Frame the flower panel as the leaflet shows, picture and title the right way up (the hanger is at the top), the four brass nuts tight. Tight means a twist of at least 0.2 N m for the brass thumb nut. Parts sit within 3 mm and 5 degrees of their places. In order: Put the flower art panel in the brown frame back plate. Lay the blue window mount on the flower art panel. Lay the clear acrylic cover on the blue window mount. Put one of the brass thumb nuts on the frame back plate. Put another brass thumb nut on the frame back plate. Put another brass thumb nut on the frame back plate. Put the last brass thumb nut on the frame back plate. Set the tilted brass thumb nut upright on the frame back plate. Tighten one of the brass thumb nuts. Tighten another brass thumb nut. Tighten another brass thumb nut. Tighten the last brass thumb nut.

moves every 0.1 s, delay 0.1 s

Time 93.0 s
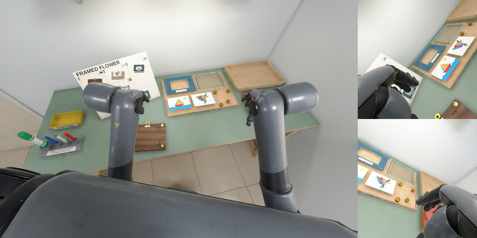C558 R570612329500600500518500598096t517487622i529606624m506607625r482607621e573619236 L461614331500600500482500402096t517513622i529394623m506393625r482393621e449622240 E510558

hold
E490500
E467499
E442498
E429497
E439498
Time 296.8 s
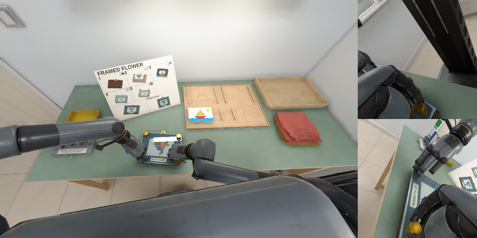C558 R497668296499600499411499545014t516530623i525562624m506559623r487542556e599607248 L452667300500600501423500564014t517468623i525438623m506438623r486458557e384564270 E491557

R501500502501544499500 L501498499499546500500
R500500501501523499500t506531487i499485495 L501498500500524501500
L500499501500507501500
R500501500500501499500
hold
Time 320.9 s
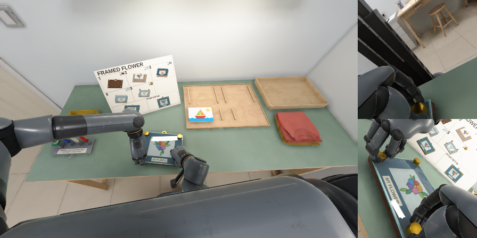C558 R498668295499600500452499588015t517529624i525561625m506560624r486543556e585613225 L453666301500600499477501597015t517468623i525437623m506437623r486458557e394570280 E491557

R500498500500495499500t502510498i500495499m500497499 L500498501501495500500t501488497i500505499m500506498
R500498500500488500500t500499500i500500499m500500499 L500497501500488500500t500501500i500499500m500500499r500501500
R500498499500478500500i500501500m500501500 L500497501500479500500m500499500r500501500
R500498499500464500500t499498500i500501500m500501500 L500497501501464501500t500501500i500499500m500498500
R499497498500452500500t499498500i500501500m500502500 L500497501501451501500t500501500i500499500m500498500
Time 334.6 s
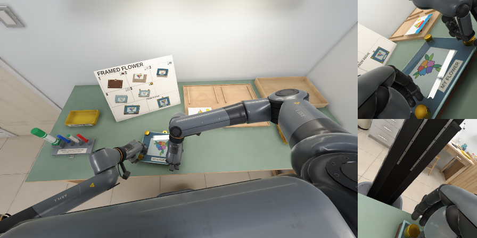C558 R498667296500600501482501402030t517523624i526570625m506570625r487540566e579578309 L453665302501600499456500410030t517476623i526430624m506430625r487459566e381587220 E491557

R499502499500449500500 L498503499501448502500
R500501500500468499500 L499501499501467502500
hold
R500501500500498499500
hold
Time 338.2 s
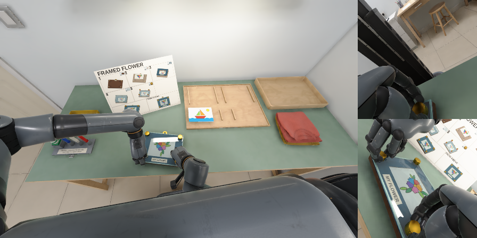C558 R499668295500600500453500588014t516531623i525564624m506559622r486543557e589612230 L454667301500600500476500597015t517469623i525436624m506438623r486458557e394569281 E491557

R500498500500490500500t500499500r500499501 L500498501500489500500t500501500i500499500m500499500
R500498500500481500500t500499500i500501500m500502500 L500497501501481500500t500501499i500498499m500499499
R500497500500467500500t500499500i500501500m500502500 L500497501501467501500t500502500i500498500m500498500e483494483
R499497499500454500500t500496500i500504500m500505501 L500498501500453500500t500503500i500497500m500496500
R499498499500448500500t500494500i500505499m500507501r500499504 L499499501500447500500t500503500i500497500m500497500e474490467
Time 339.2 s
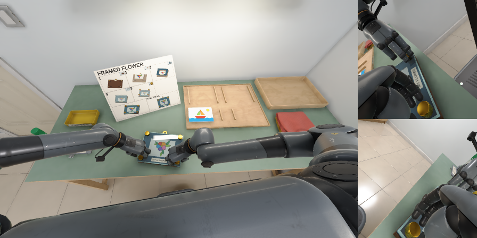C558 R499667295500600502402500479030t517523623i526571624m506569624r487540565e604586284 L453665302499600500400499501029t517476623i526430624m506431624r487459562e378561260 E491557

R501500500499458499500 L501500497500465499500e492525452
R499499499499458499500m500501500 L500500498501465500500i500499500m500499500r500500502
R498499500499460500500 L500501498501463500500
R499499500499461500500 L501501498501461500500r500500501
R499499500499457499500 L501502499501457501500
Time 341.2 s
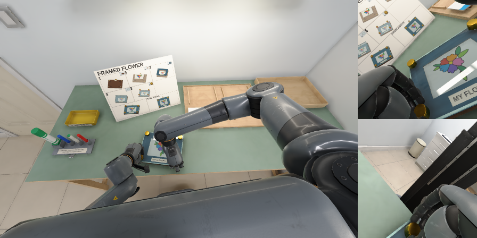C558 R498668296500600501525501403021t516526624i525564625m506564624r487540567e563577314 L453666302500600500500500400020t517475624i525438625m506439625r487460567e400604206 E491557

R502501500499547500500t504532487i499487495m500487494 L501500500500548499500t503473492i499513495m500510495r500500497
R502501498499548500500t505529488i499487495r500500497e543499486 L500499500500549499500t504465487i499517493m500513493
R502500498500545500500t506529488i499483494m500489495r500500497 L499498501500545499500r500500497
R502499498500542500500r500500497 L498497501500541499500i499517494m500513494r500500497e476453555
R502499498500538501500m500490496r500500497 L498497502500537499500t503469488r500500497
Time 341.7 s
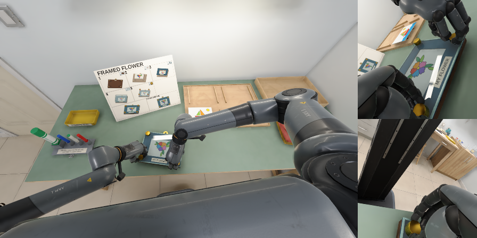C558 R498668296501600501446501416014t514532622i525565624m506561622r487540562e583577307 L454667302500600500426500433015t517471623i525439624m506440624r487460563e378582227 E491557

R503500498500536501500r500500497 L498497502500535500500i499518493r500500497e494462553
R502500498500537500500 L498498502500535500500
R502499499499537500500t507527489i498482494r500501498 L498498502500535500500t502471489r500499497e505478542
R502499499500537501500 L499497501500535500500t502473490i499517493m500513493
R502500499500541500500 L500498500499539500500t502474491m500513494r500499498
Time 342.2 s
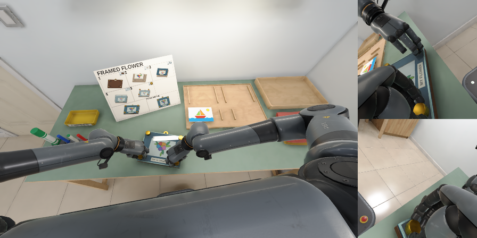C558 R498668295500600500405500469014t516533622i525566625m506561622r487541558e598579295 L453667301500600501400500494015t517470623i525438625m506440624r487459559e376564253 E491557

R501499499500546500500i498480493m500489496r500501499 L500498499499545500500t503475491i499517494m500513494r500499498
R501499499501550500500e506548414 L501498499499550500500i499516494
R501499500502553500500 L501498499499554500500m500512494r500499499
R502499501502555500500 L500498498500555500500e526507537
R502500502501555500500m500493497r500501499 L500499498500555500500
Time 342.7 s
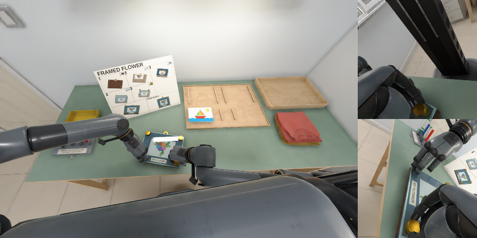C558 R499668294500600499416501555013t517533622i525566625m506558622r487542557e603601257 L453667301500600501433500574015t516471623i525439625m506440624r486458556e385569269 E491557

R501500502501543500500 L500499499499543500500
R501500502501522499500 L500499500499521500500
hold
L500499501500501501500
hold
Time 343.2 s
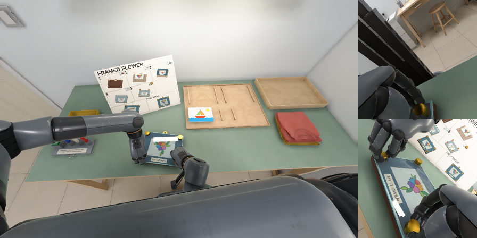C558 R499668294500600499452501588013t517533622i525566625m506558622r486543556e590612231 L453667301501600500477500597015t516471623i525439625m506440624r486457556e393570279 E491557

L500498500
Rt503526490i498479493
R500499501501499500500t501514496i499489497m500497499 L500499500500499500500t501486496i499508497m500506497
R500499501501497500500t500501500i500500501m500499500 L500499501500497500500t500499500i500501500m500501500
R500499500501492500500t500499500i500501500m500501500 L500498501500492500500t500501500i500499500m500499500
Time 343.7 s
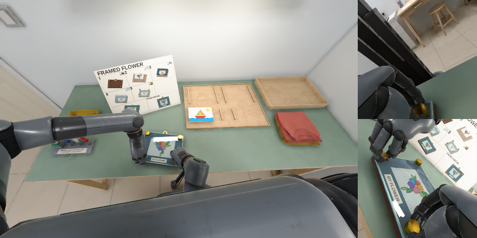C558 R499668294500600500451500587014t517532623i525566625m506558622r486543556e590612231 L453666301500600500476500597016t516472623i525438625m506440624r486457556e393570279 E491557

R500498500500484500500i500502500m500502500e517492522 L500497501500484500500t500501500i500499500m500499500
R500498500500471500500t500499499i500502499m500503499 L501497500500471500500t500501499i500498499m500498499
R499498499500457500500t500498500m500503500 L501497500500457500500t500502500i500498500m500497500e479492476
R499498499500450500500t500494500i500504499m500508501r500499504 L500498501500450500500t501506500i501493500m500493500r500501504
R499499499499449500500t500494501m500509502r500497506 L499499501500449500500t501504500i501494500r500501505
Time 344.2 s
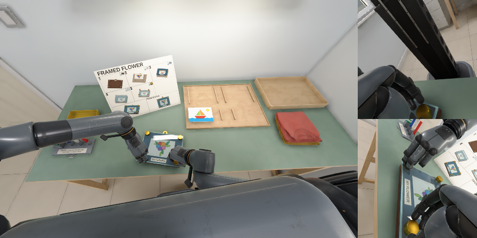C558 R498667294500600501414500551020t517529622i526570625m506562622r486543556e601605248 L453665302499600500430499571023t516475623i525435625m506436624r486457556e387569272 E491557

R500500499499451500500i500502500m500510502r500498507 L498500500500451499500t501501500m500495500r500501505
R501500500499455500500i500498501m500504502r500499506 L498501500501454499500t500499500i500499500r500501505e483487471
R501500500499458500500m500501501r500500504 L499501500501457500500r500501505
R501500500499460500500i500498500m500499500r500500503 L500500499500461500500r500501504
R501500501499462499500 L502500498500465499500e492513463
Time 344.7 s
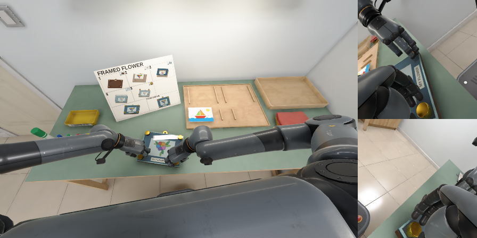C558 R499667295500600501405500469030t517524623i526571625m506571625r487540565e602582289 L453665302499600500400499492031t517477623i526429625m506430624r487460565e377563257 E491557

R500499500499463499500 L502500497501468499500r500500501
R499499499499462500500 L500500497501467500500
R499499499499461500500 L501500497501464500500e508540444
R499500500499461499500 L502501498501461500500
R499500500499456499500 L501502499501455501500
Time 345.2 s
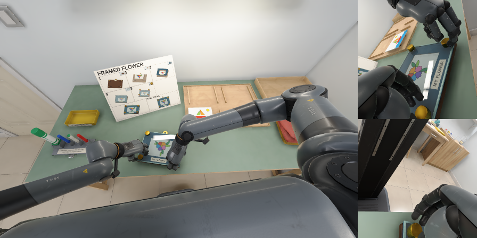C558 R499667295500600501448501415030t517524623i526570625m506571625r487540566e586573307 L454665302500600499426499433031t517477623i526430625m506430624r487460566e376576234 E491557

R498500500500449500500 L500502500501449501500
R498501500500446500500 L499502499501446501500
R498502499500448499500 L498502499501447502500e564549460
R499501500500466499500 L499502499501465502500
R500500500500487499500 L500501499501486501500
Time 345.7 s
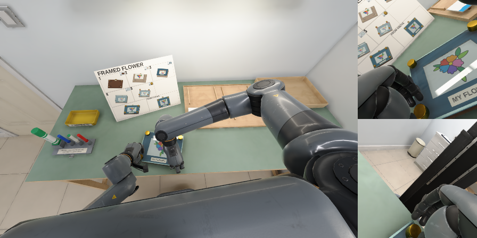C558 R498667295499600500534500406030t517524623i526570625m506571625r487540566e564575315 L453666302501600500509500400031t517477623i526430625m506430624r487460566e400604205 E491557

R500501500500497499500
hold
hold
hold
L501500500
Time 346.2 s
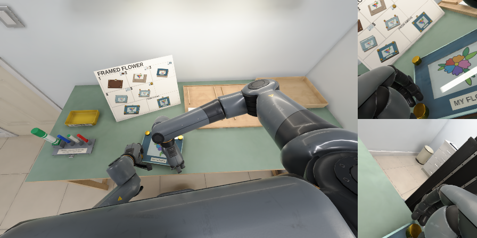C558 R498667295500600500540500408030t517524623i526570625m506571625r487540566e560575315 L453666302501600500515500401031t517477623i526430625m506430624r487460566e405606203 E491557

hold
hold
hold
L500501500
hold
hold
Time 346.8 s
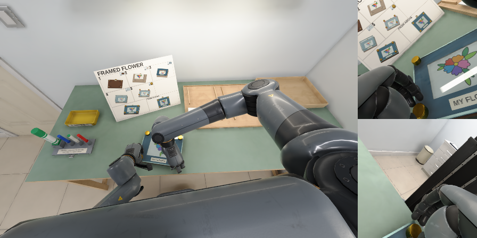C558 R498667295500600500540500408030t517524623i526570625m506571625r487540566e560575315 L453666302501600500515500401031t517477623i526430625m506430624r487460566e405606203 E491557

R500501500 L501501500
hold
L500501500
hold
hold
R499499499t500501500i500498500m500498500 L498499501500501501500t500498500i500503500m500501500
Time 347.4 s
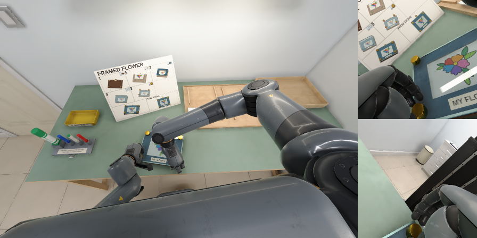C558 R498668295500600500540500408030t517524623i526570625m506571625r487540566e560575315 L453667302501600500515500401031t517477623i526430625m506430624r487460566e405607203 E491557

R498499499500501501500t500504500i500495500m500495500 L497498503t500496500i499506500m500504500
L497499502499501500500t500496500
R499501500500502500500t500504500i500495500m500495500 L499501500499501500500t500496500i499506499m500504500
R500501500500503500500t500498500i500495500m500495500 L500501500500502500500t500501500i499506500m500504500
R500501499500503500500i500495500m500495500 L500501500500504500500m500504500
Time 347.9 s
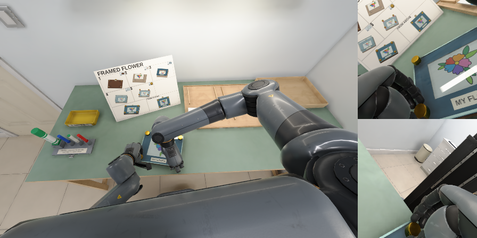C558 R497668295500600500537500407021t517527623i525565625m506565625r487540566e560576315 L452666303500600500513500401022t517474624i525437624m506434624r487460566e404606204 E491557

R500501499500506500500i500500499m500495500 L500501500500507500500i500499500m500504500
R500500500500510500500i500501500m500495500 L500501500500510500500m500504500
R500500500500513500500t500501500i500499500m500499500 L500500500500513500500m500504500
R500500500500515500500t501513497i499493498m500495497r500500499 L500500500500515500500m500504500
R500499501500517500500t502523494i499488497m500491495r500500497 L500500500500516499500m500504500
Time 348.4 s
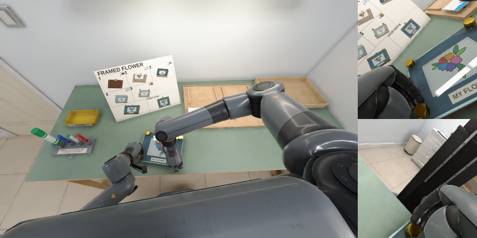C558 R497668295500600500521500402020t517525623i525563625m506560625r487540566e564576314 L452667303499600500495500400021t517476624i525436625m506440624r487460566e399603206 E491557

R500499500500517500500t502520495 L500499500500516499500t500493499i500503499m500502499
R500499500500517500500t502521493i499488496m500490495r500500497 L500499500500517500500t502480495i499509497m500507496r500500498
R500499499500517500500r500500497 L500499500500517500500t502475492i499512496m500509495r500500497
R500499499500516501500t503521493r500500497e514498497 L501499500500516499500t502478493
R500499499500515501500r500500497 L501499500499516499500t502478493i499513496m500508496r500500497
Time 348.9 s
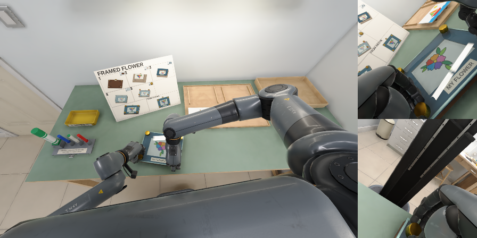C558 R498668295500600500489501401016t516527623i525561624m506559624r487540562e572577312 L452667303499600500464500407014t516471623i525437624m506444623r487460564e389595212 E491557

R500499500500512500500 L501499500499512500500t503479493r500500497
R499499500500508500500r500501497 L501499500500507500500
R500499500500506500500 L500499500500506500500r500500497
R500500499500506501500 L500499500500506500500
R500500499500505501500r500501499 L500499500500505500500t504477492i499513496m500509496r500499497
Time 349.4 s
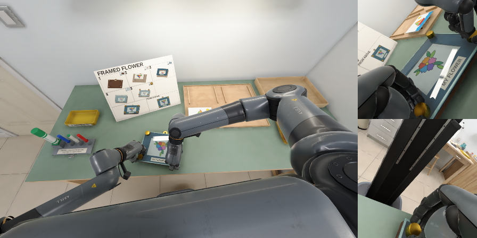C558 R497668295500600500471500404016t516528623i525561624m506559624r487541558e577576310 L452667303500600500447500415014t516471623i525437624m506444623r487460560e383589219 E491557

R500499500500506500500 L501499500500506500500t503479493m500508496
R500499500500510500500 L501499500500510500500r500499498
R500499499500515500500 L500499500499514500500t503478493r500499499
R500499499500517500500 L500499500499516500500
R500499500500517500500e513497495 L500499500500517500500
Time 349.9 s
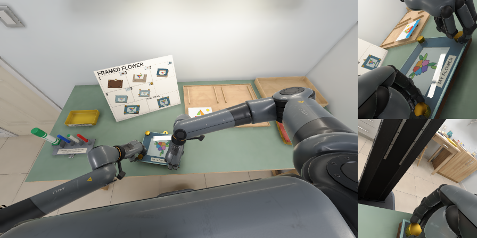C558 R498668295500600500456500410016t516528623i525561624m506559624r487542557e581576308 L453667303500600500434500425014t516471623i525438625m506444623r487458557e379583225 E491557

R500499500500517500500 L500499500500517500500
R500499499500516501500 L500498500500515500500
R500499499500512501500t505521493r500501499 L500499500499511500500
R500500500500499500500 L500500500500499500500m500507497r500499499
hold
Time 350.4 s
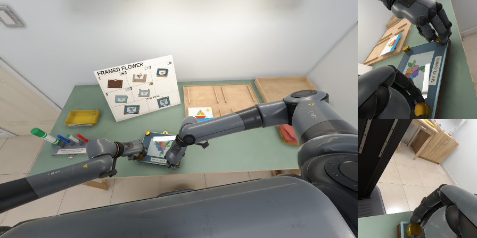C558 R497668295500600500432500427016t516528623i525561624m506559624r486543557e588576305 L453667303500600500416500446014t517471623i525437625m506444623r487458557e375574237 E491557

hold
Lt504479493
hold
Rt504523493i499487496
R501498500500505500500t504527490i499485494m500488494 Lt504478492i499514495
R501498500500512500500t505530489i499484494m500487494 Lt504479493i499513495
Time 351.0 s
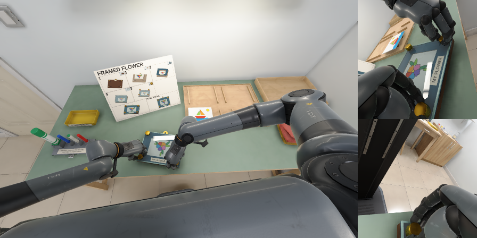C558 R497668295500600500435500424016t517528623i525562625m506559624r486543556e587576306 L453667303500600500418500443014t516471623i525437625m506444624r486457556e376575235 E491557

R501498500501516500500t505530488i499483493m500486493
R500498499501516500500
R500498499500511500500
hold
R500499500 Lt504478493i499514496
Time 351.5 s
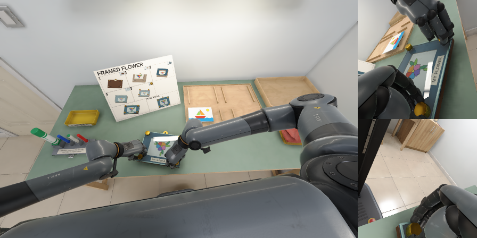C558 R497668295500600500419500441015t516528623i525561624m506559624r486543556e592576302 L453667303500600500418500443014t516471623i525437624m506444623r486457556e376575235 E491557

hold
Lt504474490i499516494m500509495
R500498500500501500500 Lt504479493i499513495m500507497
R500498500500506500500
R500499500501512500500
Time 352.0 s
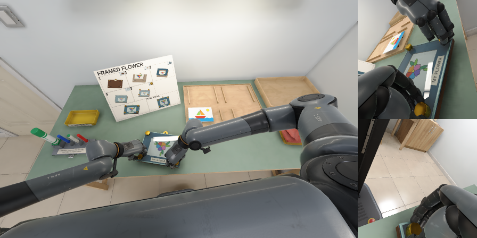C558 R497668295500600500418500443015t516528623i525561624m506559624r486543556e592576302 L453667303500600500418500443014t516471623i525438624m506444623r486457556e376575235 E491557

R500499500501515500500
R500498500500516501500
R500498500500511501500
R500498500500505500500
hold
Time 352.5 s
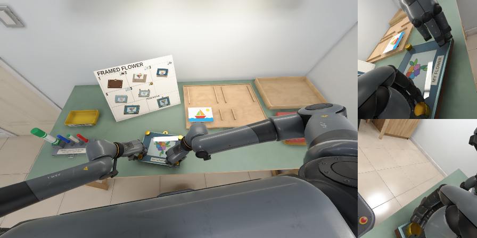C558 R497668295500600500407500462015t515529623i525561624m506559624r486543556e597579296 L453667303500600500418500443014t517471623i525437624m506444624r486457556e376575235 E491557

R500499500
Rt508530488
R500499500501505500500 L500499499500505500500
R500499500501512500500 L500499499500512500500
R500499501500516500500 L500498499500516501500
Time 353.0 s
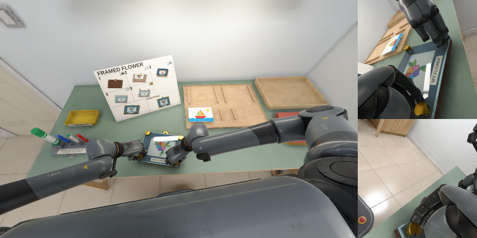C558 R497668295500600500405500468015t517529623i525562624m506558624r486543556e598580295 L453667303500600500415500448014t517471623i525437624m506444624r486457556e375574236 E491557

R500498501500516501500 L500498500499517501500t502478492i499515495m500506497
R500498501501513501500m500488494 L500499500499514500500t502475491i499517494m500507496
R500499500501509500500 L500499500500509500500t503472489i498518493m500509495
R500499500500507500500 L499499500500506500500t503470488i498519493m500510495
R500499500500506500500 L499500500500505500500
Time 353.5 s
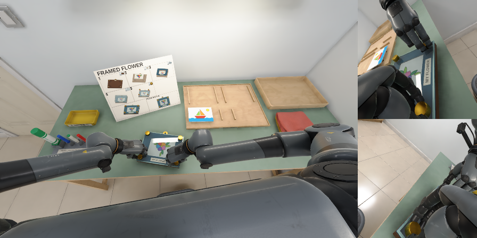C558 R497668295500600500401500489014t517529623i525562624m506558624r486543556e602586285 L453667302500600500405500469013t517471623i525437624m506445623r486457556e375566248 E491557

R500499501500506500500 L500500500500505500500
R500499501500506500500 L500500500500506501500
R500499501500506500500 L500500500499506501500
R500499500501505500500 L500500500499506501500
R500499500501506500500 L500500499500506500500
